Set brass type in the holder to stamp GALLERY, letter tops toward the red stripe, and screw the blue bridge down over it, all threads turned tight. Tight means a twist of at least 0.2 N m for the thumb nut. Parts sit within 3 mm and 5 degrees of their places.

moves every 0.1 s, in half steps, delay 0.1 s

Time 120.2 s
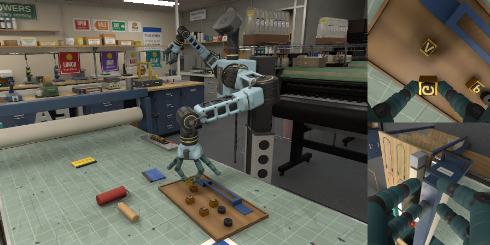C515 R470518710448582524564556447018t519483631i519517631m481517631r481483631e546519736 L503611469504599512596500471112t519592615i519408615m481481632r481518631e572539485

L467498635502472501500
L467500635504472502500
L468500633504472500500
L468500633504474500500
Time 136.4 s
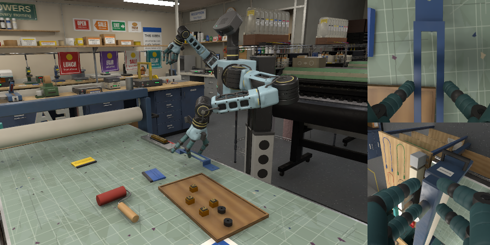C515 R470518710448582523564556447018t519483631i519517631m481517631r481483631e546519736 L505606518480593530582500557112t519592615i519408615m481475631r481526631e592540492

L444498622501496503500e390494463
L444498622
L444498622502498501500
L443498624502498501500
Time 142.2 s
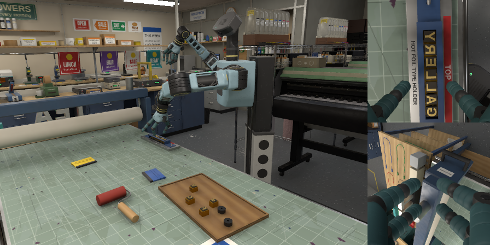C515 R470518711448582523564556447018t519483631i519517631m481517631r481483631e546519736 L459611613478592531581500558112t519592615i519408615m481468632r481532631e494537529

L547490382504548502500e564490387
L550498372504554502500
L551500370504556500500
L552502371504556500500
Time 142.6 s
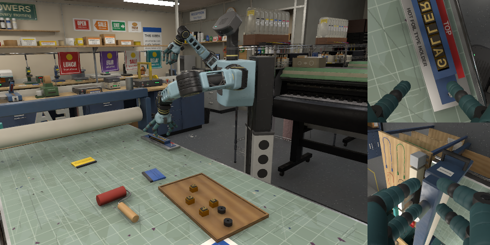C515 R470518710447582523564556447018t519483631i519517631m481517631r481483631e546519736 L466609594486592538594501533112t519592615i519408615m481468632r481532631e504534510

L552500371503556499500
L551502370503556499500
L551500370504556497500
L551502370504556497500
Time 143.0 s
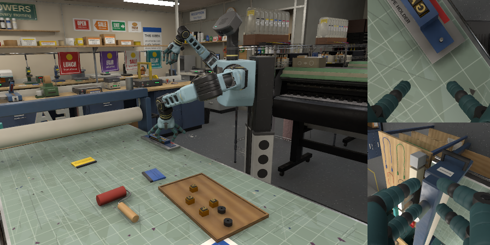C515 R470518710448582523564556447018t519483631i519517631m481517631r481483631e546519736 L475609572499591542600501501112t519592615i519408615m481468632r481532631e521536495

L552502371504556497500e577500464
L552500371504556497500e570496472
L552500371504556497500
L552500371502556496500
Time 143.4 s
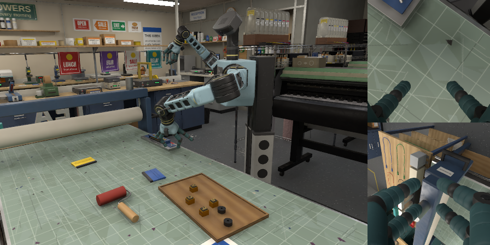C515 R470518710448582523564556447018t519483631i519517631m481517631r481483631e546519736 L484609550513589543595501469112t519592615i519408615m481468632r481532631e536536487

L552502371502556496500
L552500371503558495500
L552500371503558495500
L551500373501556494500
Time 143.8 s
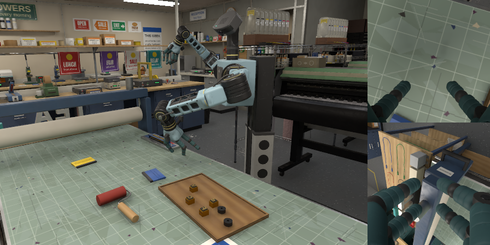C515 R470518710448582523564556447018t519483631i519517631m481517631r481483631e546519736 L493609528528588538579501439112t519592615i519408615m481468632r481532631e545536485

L551500373500556496500
L551500373500556496500
L553500374500558496500
L554500372501556494500
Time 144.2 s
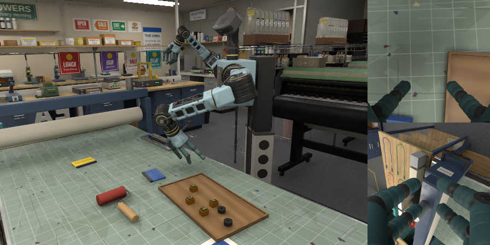C515 R470518710448582523564556447018t519483631i519517631m481517631r481483631e546519736 L501609506540587528556501417112t519592615i519408615m481468632r481532631e550536484

L553500374499556493500
L553500374498556495500
L553500374498558495500
L554500372498558495500
